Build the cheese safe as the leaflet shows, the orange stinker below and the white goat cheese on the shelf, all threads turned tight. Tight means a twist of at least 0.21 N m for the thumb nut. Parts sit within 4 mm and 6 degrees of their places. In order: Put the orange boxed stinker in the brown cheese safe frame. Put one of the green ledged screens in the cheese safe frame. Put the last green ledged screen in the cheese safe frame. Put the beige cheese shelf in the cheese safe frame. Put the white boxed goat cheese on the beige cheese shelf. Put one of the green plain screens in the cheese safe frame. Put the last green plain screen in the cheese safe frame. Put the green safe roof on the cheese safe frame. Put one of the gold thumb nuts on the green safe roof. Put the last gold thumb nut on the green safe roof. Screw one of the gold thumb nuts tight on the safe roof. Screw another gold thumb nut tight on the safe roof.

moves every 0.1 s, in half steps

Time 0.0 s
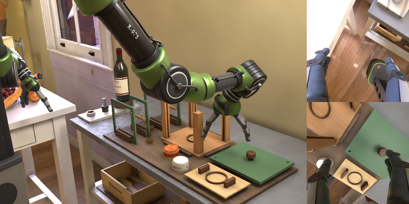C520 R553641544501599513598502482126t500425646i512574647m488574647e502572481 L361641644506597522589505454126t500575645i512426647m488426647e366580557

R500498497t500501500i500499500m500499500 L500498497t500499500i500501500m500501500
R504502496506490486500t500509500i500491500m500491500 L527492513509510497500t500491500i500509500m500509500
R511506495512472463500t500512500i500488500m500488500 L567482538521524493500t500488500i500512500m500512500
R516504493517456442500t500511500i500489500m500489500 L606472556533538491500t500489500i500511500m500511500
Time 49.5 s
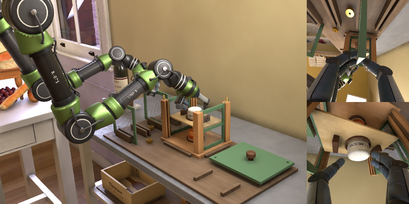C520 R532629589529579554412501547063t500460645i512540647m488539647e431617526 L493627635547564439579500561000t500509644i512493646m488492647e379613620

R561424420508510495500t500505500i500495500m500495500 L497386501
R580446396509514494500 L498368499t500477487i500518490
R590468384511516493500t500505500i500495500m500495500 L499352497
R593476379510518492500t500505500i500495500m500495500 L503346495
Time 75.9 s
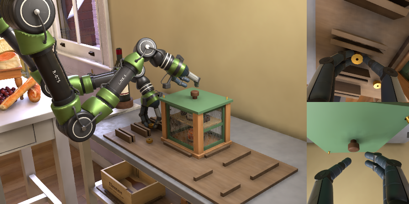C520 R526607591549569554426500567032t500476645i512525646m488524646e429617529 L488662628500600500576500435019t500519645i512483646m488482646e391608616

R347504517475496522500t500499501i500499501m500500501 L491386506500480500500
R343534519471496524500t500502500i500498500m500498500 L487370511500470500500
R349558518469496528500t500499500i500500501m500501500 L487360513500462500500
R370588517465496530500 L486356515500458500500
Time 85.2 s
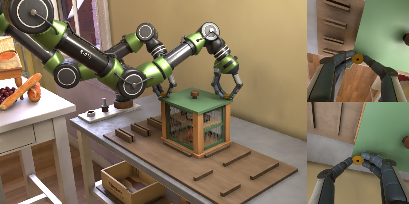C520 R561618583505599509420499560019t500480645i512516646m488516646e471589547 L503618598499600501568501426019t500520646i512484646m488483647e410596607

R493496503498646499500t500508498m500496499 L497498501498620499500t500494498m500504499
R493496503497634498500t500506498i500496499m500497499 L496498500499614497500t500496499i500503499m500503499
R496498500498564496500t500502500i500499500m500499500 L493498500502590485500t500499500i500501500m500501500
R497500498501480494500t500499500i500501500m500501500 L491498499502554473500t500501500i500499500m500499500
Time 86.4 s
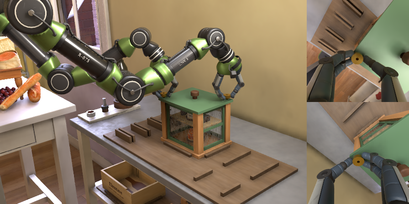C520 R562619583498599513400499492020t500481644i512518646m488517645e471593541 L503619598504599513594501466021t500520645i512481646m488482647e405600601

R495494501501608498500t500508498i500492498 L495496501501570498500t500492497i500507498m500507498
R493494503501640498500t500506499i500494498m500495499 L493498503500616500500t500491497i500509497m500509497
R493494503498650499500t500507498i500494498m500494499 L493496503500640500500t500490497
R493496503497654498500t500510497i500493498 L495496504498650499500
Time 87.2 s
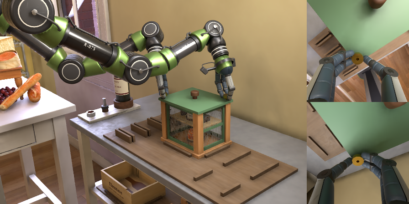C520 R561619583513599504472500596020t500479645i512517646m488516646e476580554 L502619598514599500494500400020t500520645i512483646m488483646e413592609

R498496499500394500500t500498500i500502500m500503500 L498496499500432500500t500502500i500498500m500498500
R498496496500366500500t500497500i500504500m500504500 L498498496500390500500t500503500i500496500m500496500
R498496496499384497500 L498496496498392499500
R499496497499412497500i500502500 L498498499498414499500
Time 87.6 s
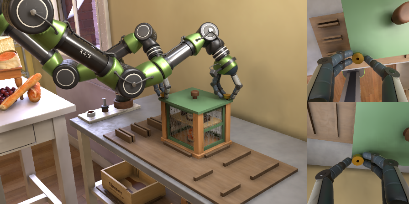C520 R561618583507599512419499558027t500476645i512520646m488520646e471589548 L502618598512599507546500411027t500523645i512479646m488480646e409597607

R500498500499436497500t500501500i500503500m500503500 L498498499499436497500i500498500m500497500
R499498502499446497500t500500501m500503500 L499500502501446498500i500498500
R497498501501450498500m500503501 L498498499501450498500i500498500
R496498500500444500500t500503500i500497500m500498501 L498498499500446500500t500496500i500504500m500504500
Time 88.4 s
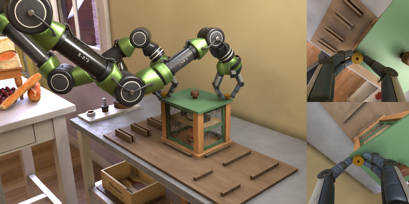C520 R562619583499599513400500492024t500479646i512520646m488520647e470593541 L503618598504599513594500467022t500520645i512481647m488481646e405600601

R493498503500608500500t500509496i500495498m500495497 L493498503501572498500t500492497i500506498m500506498
R493496503500640500500m500494498 L492498505500616500500
R493496503498650499500t500510496i500494498m500493498 L493498503500642500500t500491497i500507498m500507498
R492496502499654497500t500511496 L493496503498650499500t500490496
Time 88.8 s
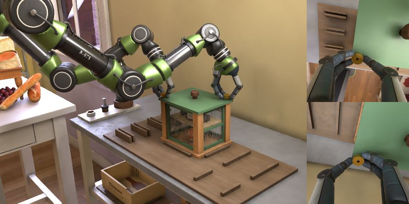C520 R561619583507599512422498563019t500481644i512518645m488517645e470590547 L502619598510599510558502418019t500519645i512483646m488483646e406599605

R493494503497654498500t500512496i500493498m500494498 L495496504497654498500t500488496i500508498m500507498
R493494503497640498500t500509498i500495499m500496499 L495496504496642500500t500491497i500506498m500505498
R495494501496560500500t500503499i500499499m500499499 L496496502496582500500t500497499i500502499m500502499
R496494500498468499500t500499500i500501500m500501500 L497496501496506500500t500501500i500499500m500499500
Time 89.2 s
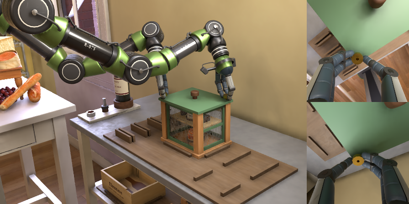C520 R561619583513599504473499596020t500480645i512518645m488517645e476580554 L502619598514599500494501400020t500520645i512483646m488483646e414592609

R497496498498394499500t500498500i500503500m500503500 L498496499498432499500t500503500i500498500m500498500
R497496498500362500500t500498499i500503500 L498496496500386500500t500503500i500496500m500497500
R498496499499350497500 L498498496500360500500i500497500
R501496498499348497500t500499500i500498501m500499501 L499498497501352498500t500502501i500502501m500501501
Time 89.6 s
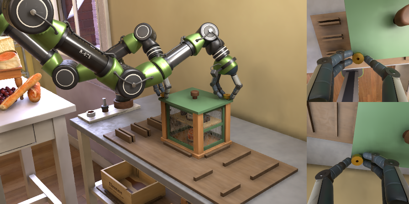C520 R561619583506599512414499551026t500476644i512520645m488519646e471589548 L502619598510599508554501416026t500523645i512479646m488480646e408597607

R503498499502348497500t500503500i500499500m500500501 L501498498501348498500t500497500i500503500m500502500
R503496499502364497500t500507498i500496499m500496499 L503496499500360496500t500491498i500507499m500506499
R501498498502444497500t500512497i500493498m500493498 L501496498500422496500t500486496i500509497m500509497
R497496498501534498500t500512496i500492498m500492497 L498498499500496496500
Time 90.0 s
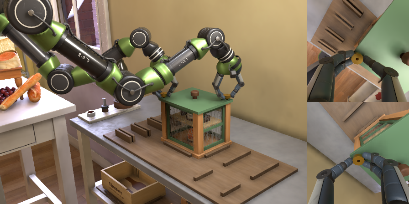C520 R562619583498599514400499492020t500481644i512519646m488517646e471593541 L503619598504599513594501467019t500519644i512483646m488482646e405600601

R493496500501608498500t500510497i500491497 L495498501501570498500i500509497m500510497
R492496502500640500500i500491497m500492497 L493498503500616500500i500510497
R492496502498650499500m500493498 L493498503500642500500
R493496500498654499500i500492498 L493496503498652499500i500508498m500508498
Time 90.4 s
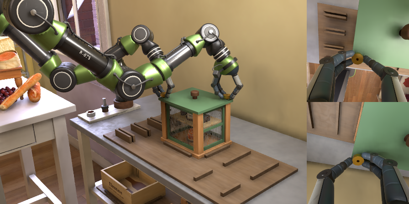C520 R561619583508599512422498563019t500480644i512517645m488516645e470590546 L503619598510599509558502418018t500519645i512484646m488483646e406599605

R493496503497654498500 L493496503498654499500
R493496503496640500500t500508498i500494499m500496499 L496496502496642500500t500493497i500506498m500506498
R495496501496560500500t500503499i500498499m500499499 L497496501496582500500t500498499i500502499m500502499
R496496500497468501500t500499500i500501500m500501500 L497496501496506500500t500501500i500499500m500499500
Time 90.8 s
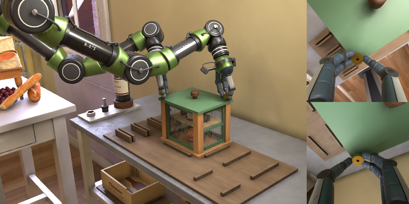C520 R561619583513599504472499596020t500479645i512518646m488516645e476580554 L502619598514599500494500400020t500520645i512483646m488483646e414592609

R497496498498394499500t500498500i500502500m500503500 L497498498498432499500t500502500i500498500m500498500
R496496495500362500500i500502500 L498498496500384500500t500503500i500496500m500497500
R498496496499352497500 L498498496500360500500i500497500
R499498497499350497500t500499501i500498501m500500502 L499498497500352500500t500502501i500499501m500499501
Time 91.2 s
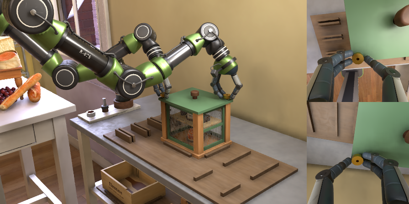C520 R561618583506599512414499551025t500477645i512520646m488518645e471589547 L502619598511599508554501416026t500523645i512480646m488480646e408597607

R500498500501348498500t500502500i500499500m500500501 L501498498501348498500t500496500i500504500m500503500
R503498499502364497500t500507498i500495499m500496499 L501498498499360497500t500498501i500502501m500502501
R501496498502442497500t500513496i500491497m500491497 L501496498500422496500t500496500i500502500m500502500
R498496499502534497500t500512496 L497496501500496496500t500498499i500502499m500502499
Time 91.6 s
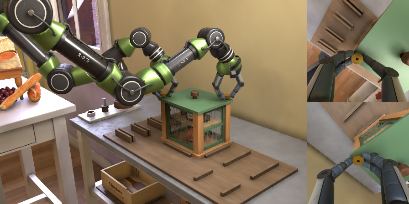C520 R562619583499599514400500492019t500481644i512518646m488517646e470593541 L503618598504599513594500467023t500521645i512481647m488481647e405600601

R493496500500606500500t500508498 L495498501501570498500t500494498i500506498m500506498
R492496502500640500500t500505498i500493498m500494498 L492500502500616500500t500491496i500509496m500509497
R493496503498650499500t500507498m500494498 L493498503500642500500i500508497
R495496501498654499500t500509497i500493498m500494498 L493498503498650499500t500491497m500506498
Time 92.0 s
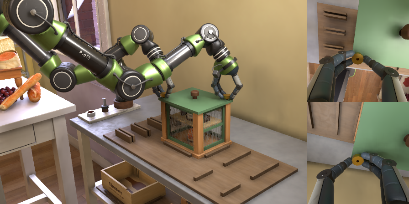C520 R561619583508599512422498563019t500480644i512516646m488516645e470590546 L502619598510599509557501418019t500520644i512484646m488483646e406599605

R495496501497654498500t500511497i500493498m500493498 L496496502498654499500t500490497i500508498m500507498
R495496501497640498500t500508497i500494498m500495498 L496496502498642499500t500492497i500506498m500505498
R496496500496560500500t500503499i500498499m500498499 L496496500496582500500t500497499i500502499m500502499
R496496500497468501500t500499500i500501500m500501500 L496496500497506501500t500501500i500499500m500499500
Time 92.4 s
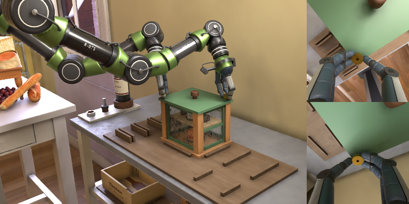C520 R561619583513599504472500596020t500479645i512517646m488516645e476580554 L502619598514599500494500400020t500520644i512483646m488483646e413592609

R497496498499394502500t500498500i500502500m500503500 L497496498497432501500t500503500i500498500m500498500
R498496496500362500500t500497500i500503500m500504500 L498498496500384500500t500503500i500497500m500497500
R498496496499352497500m500503500 L498498496500360500500
R499498497500350496500t500499501i500501501m500502501 L499498497501352498500t500498501i500499500m500502500
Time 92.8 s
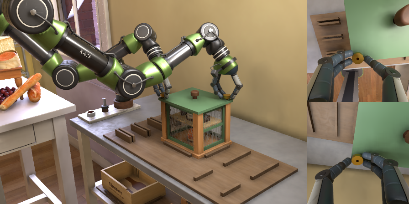C520 R561618583506599512414499551026t500476645i512519646m488519645e471589548 L502619598510599508554501416026t500523644i512480646m488480646e408597607

R500498500502348497500t500504500i500497500m500498500 L501498498501348498500m500502501
R503498499501356498500t500509498i500493499m500493499 L503498499500356496500i500499501
R503496499502396497500t500504500i500498500m500498500 L502498501500396496500t500499500i500501500m500500499
Rt500502499i500499499 Lt500495498i500505499m500504499
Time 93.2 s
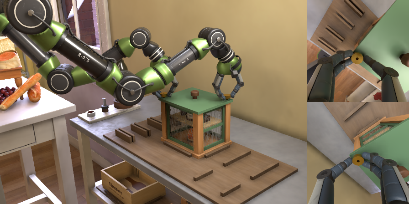C520 R562619583497599513402500480022t500479645i512519647m488517646e471593541 L503619598503599513596500473023t500521645i512480647m488481646e405600601

Rt500505498i500494498m500497499 L496498502501478498500t500490496i500509497m500508497
Rt500510496i500489496m500492497 Lt500494497i500506498m500505498
R497498501500498500500t500507498i500490497m500493498 Lt500493498i500506498m500506498
Rt500507498i500490497m500493498
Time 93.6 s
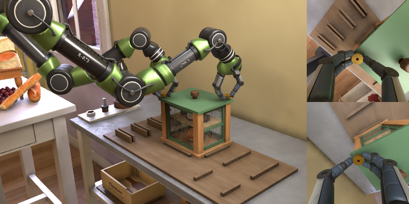C520 R562619583497599513403500475020t500481644i512518646m488516646e471593540 L503619598503599513598500479020t500519644i512483646m488483646e405600600

hold
Rt500506498i500491497m500495498
R496496500500526500500t500508498i500490497m500494498 L497496501500514500500
R496496500500570500500t500509497i500489496m500493497 L496496500500538500500
R494498499500612500500m500492497 L496496500500574500500
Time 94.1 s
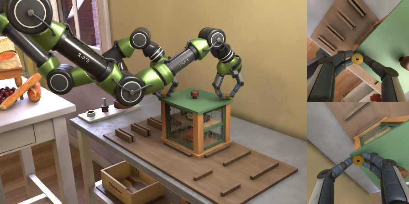C520 R561619583498599514401500488019t500481644i512517646m488516646e470593541 L503619598503599513596500472020t500519645i512482646m488483646e405600601

R493496500500638500500t500510497 L495496501500608500500
R495496501498648499500i500490497 L495496501500634500500
R495496501498652499500 L495496501498646499500t500492497i500507498m500507498
R495496501498652499500 L496494502498652499500t500490497
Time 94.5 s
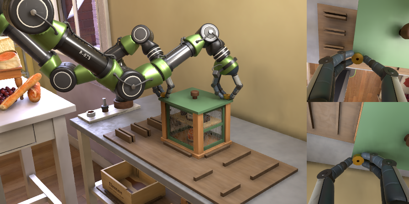C520 R561619583508599512422499563019t500480644i512517646m488516645e471589548 L503619598511599509557502418019t500519645i512483646m488483646e407598605

R495496501498654499500 L496494502496652500500t500489496i500509497m500508497
R495496501496602500500t500505499i500495499m500496499 L496494502496614500500t500495499i500504499m500504499
R496496500496512500500t500501500i500500499m500501500 L497494501496544500500t500501500i500499500m500500499
R497496498497424501500t500499500i500501500m500502500 L498496499498466499500t500502500i500498500m500499500
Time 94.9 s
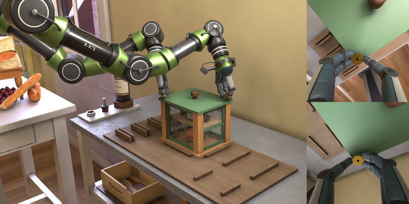C520 R561619583514599504473500596020t500479645i512517646m488516646e476580554 L503619598514599499494500400020t500520645i512482646m488483646e414592609

R497496498499374502500t500498500i500503500m500503500 L498496496500404500500t500503500i500497500m500497500
R498496496500354500500t500498500m500503500 L498496496502370501500i500497500
R499498497501350498500 L498498496500354500500
R501498498501348498500t500502500i500498500m500500501 L499498497500348500500i500500501
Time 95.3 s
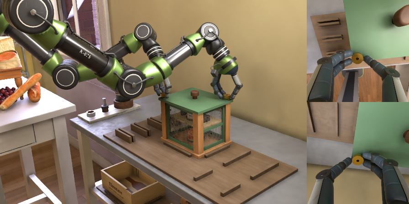C520 R561618583506599512414499551025t500477645i512520646m488519646e470590546 L503618598511599508553501415026t500523645i512479646m488480646e408598606

R502498501501348498500t500507498i500494498m500496499 L500500500499348497500t500495499i500504499m500503499
R502496501502398497500t500512496i500491497m500492498 L502498501500386496500t500498501i500502501m500502501
R498498499502490497500t500501500i500499500m500501500 L500498500500458496500t500497501i500503500m500503501
R496496500501576498500t500503499i500496499m500497499 L497498501501536498500t500499500i500502500m500501500
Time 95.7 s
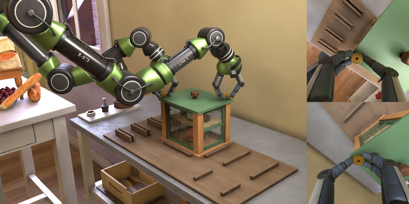C520 R562619583498599513400499492020t500481644i512518646m488518646e470593541 L503618598504599513594500467023t500520645i512481647m488480647e405599601

R493496500501626498500t500507498i500492498m500492498 L493500503501596498500t500494498i500506498m500505498
R493498503500646500500t500510496i500491497m500491497 L493500503500630500500t500492496i500508497m500507497
R495498501499652497500t500511496 L495498501498646499500i500506498m500504499
R495496501498654499500 L495496501498652499500t500491497i500508498m500506499
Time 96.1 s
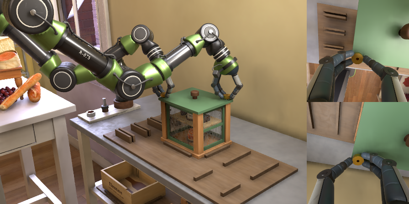C520 R561619583508599512422498563019t500480644i512517646m488516645e471589548 L503619598510599509557501418019t500519644i512483646m488483646e407598606

R493496503497654498500 L496496502498654499500t500490497i500509498m500507499
R495496501t500505499i500496499m500496499 L496496502497614498500t500495499i500505499m500504499
R496496500496512500500t500499500i500499500m500500501 L497496501496544500500t500501500i500499500m500500499
R498496499497426501500t500499500i500502500m500502500 L498498499497466501500t500502500i500498500m500498500
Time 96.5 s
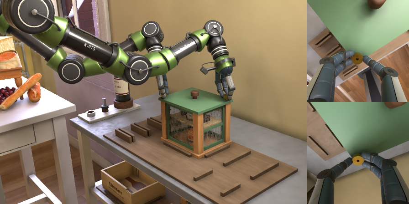C520 R561619583514599504473500596020t500479645i512517646m488517646e476580554 L502618598514599499494500400020t500520645i512483647m488482646e414592609

R497498498499374502500t500498500i500503500m500503500 L499498497499404502500t500503500i500497500m500497500
R498496496500354500500 L498498496502370501500i500497500m500497500
R499498497501348498500 L498498496500354500500
R501496498501348498500i500499500m500500501 L499498497501350498500i500501499m500500501
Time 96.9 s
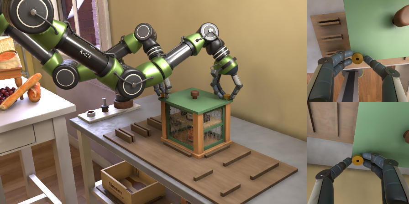C520 R561618583506599512414499551025t500477645i512520646m488519646e470590546 L503619598510599508554501416026t500522645i512480647m488479646e408598606

R502498501502348497500t500506498i500496499m500496499 L500498500499348497500t500496499i500505499m500504499
R502496501t500510497i500492498m500492498 L502496501500388496500t500498500i500503500m500502500
R498498499502490497500t500511497i500492498m500491498 L500496500500458496500t500497501m500503500
R496496500501576498500i500491498m500492498 L496498500501536498500t500500501m500501500
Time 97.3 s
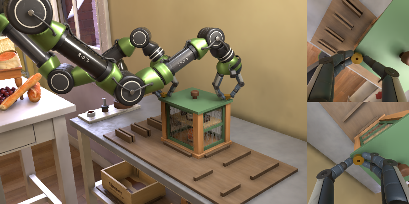C520 R562619583499599513400500492020t500481644i512518646m488517646e470593541 L503618598504599512594500466023t500521645i512481647m488480647e405600601

R493496500500628500500i500490497 L493498500501596498500t500495498i500505498m500506498
R493496503500646500500t500510497m500492497 L493498503500630500500t500491496i500509497m500509497
R495498501498652499500 L496498502500646500500i500508497
R493498503498654499500i500492498 L496498502498652499500
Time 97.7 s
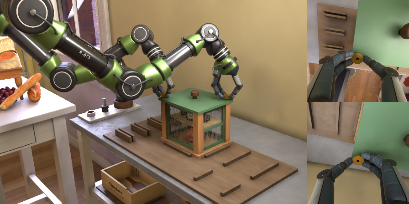C520 R561619583507599512422498563019t500480644i512516646m488516646e471589548 L503619598510599509557501418019t500519644i512483646m488483646e407598606

R493496503497654498500 L496496502498654499500t500491497
R495496501t500505498i500496499m500496499 L496496502497614498500t500496499i500504499m500503499
R497496501496512500500t500501500i500500499m500500501 L497496501496544500500t500501500i500500501m500501500
R498498499497426501500t500499500i500502500m500502500 L498496499497464501500t500502500i500498500m500499500
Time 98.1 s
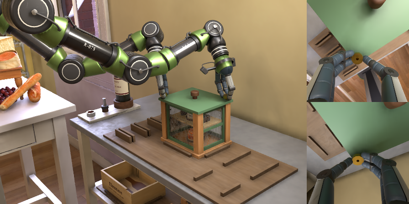C520 R561619583513599504472500596020t500479644i512517646m488516646e476580554 L502619598514599500494500400020t500520644i512482646m488483646e414592609

R498498496500374500500t500498500i500503500m500503500 L499496497499404502500t500503500i500497500m500497500
R498498496500354500500 L498498496500370500500
R499496497501350498500 L499498497500354500500
R501496498501348498500i500499500m500500501 L499498497501350498500t500498501i500502500m500499501
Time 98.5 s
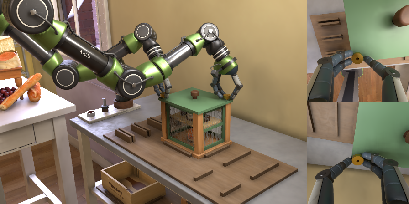C520 R561619583505599512414499551025t500477645i512519646m488519646e470590546 L503618598510599508554501416025t500523644i512480646m488480646e408598606

R500496500502348497500t500506499i500496499m500496499 L500498500501348498500m500498501
R500498500t500510497i500492498m500492498 L501498498500388496500t500497501
R498498499502490497500t500511497i500492498m500491497 L500498500500458496500t500499500m500502500
R496498500501576498500t500510497i500491498 L496498500501536498500t500495498i500505499m500506499
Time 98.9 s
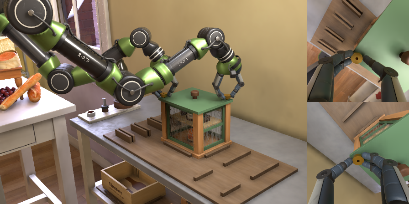C520 R561619583498599514400499492020t500480644i512518646m488517646e470593541 L503618598504599513594500466023t500520645i512481647m488479647e405600601

R495496501500628500500m500491497 L492498502501596498500t500490496i500509497m500510497
R493496503498646499500t500510497 L493498503500630500500t500490496i500510497m500509497
R495496501498652499500m500492498 L495498504498646499500t500489496i500510497m500508498
R495498501497654498500 L496496502498652499500i500509497m500507498
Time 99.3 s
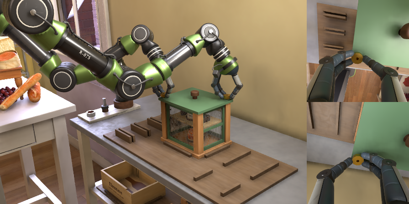C520 R561619583507599512422498563019t500480644i512516646m488516646e471589548 L503619598510599509557501418019t500519644i512483646m488483646e407598606

R495498501497656498500 L496496502498654499500t500490497
R495496501497604498500t500505499i500496499m500496499 L496496502498614499500t500495499i500504499m500503499
R496496500497512498500t500499500i500499500m500500499 L497496501497544501500t500501500i500501500m500500499
R498498499498426499500t500499500i500502500m500502500 L498496499497466501500t500502500i500498500m500499500
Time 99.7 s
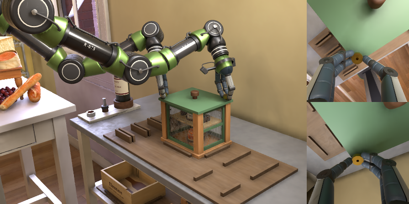C520 R561619583514599504472500596020t500479645i512516646m488516646e476580554 L502618598514599500494501400020t500519645i512482646m488482646e414592609

R498498496500374500500t500498500i500503500m500503500 L498498499500404500500t500503500i500497500m500497500
R498498496500356500500i500503500m500503500 L498498496500370500500i500496500m500497500
R499496497499350497500 L498498496500354500500
R501496498499348497500t500502500i500499500m500499500 L499498497499350497500t500499500i500502500m500501500
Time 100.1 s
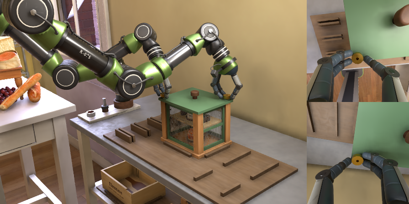C520 R561619583506599512414499551025t500477645i512519646m488518646e470590546 L502618598510599508553501416026t500522645i512479647m488479646e408598606

R503496499501348498500t500507498i500494499m500495499 L500498500501348498500t500494498i500507498m500505499
R501498498502400497500t500511496i500490497m500491498 L502498501500388496500t500500501i500501500m500499501
R498498499502490497500t500511496m500492498 L500496500500458496500t500496499i500503499m500502500
R496498500501576498500i500490497m500492498 L497498501501536498500t500492497i500506498m500505498
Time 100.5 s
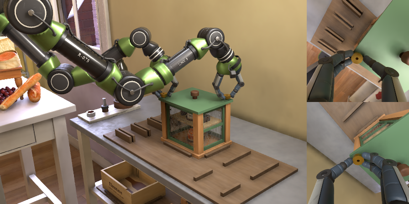C520 R561619583499599514400500492019t500481644i512518646m488516646e470593541 L503618598504599513594500466023t500521645i512481646m488480646e405600601

R493496500500626500500m500491497 L493498503501596498500t500489496i500509497m500509497
R495496501500646500500 L493498503500630500500t500492497i500508498m500506498
R495496501498652499500i500492498m500493498 L493498503500646500500t500494498i500505498m500504499
R495496501497654498500 L495496501498652499500t500492497i500506498m500504499
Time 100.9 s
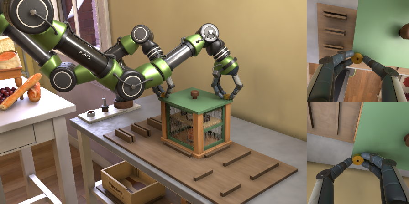C520 R561619583507599512422498563019t500480644i512516646m488515645e471589548 L503619598510599509557501418019t500519644i512483646m488482645e407598606

R495496501497654498500 L496496502498654499500t500491497i500507498m500505499
R496496500497602498500t500505499i500496499m500497499 L496496502497614498500t500495499i500504499m500503499
R496496500497512498500t500501500i500500499m500500499 L497496501496544500500t500501500i500501500m500501500
R497496498497424501500t500499500i500501500m500502500 L497498501497466501500t500502500i500498500m500499500
